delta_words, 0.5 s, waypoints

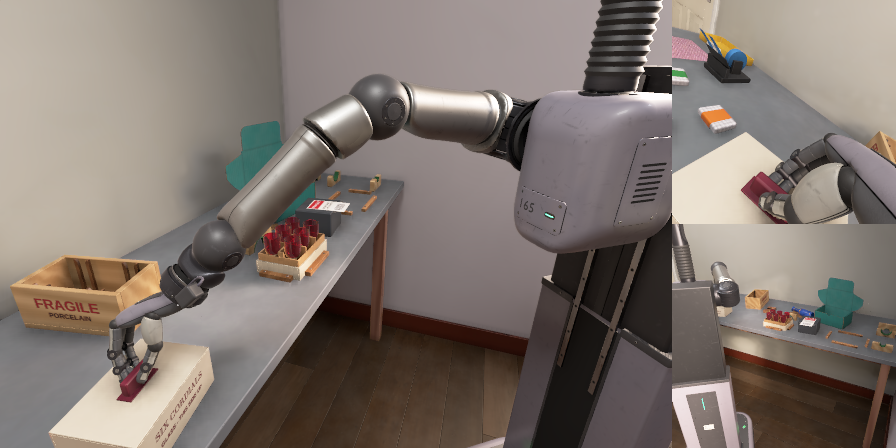R -269 376 386, -8 91 -40, -100 -6 6, 7, tips 13 28 105, 17 48 106, 3 47 105, -11 45 103. Base. Camera 468, 0 39 92, 100 0 0

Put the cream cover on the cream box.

R right 16 up 94 away 46 cw 1 close 7t500512496i500493498m500499500r500498500
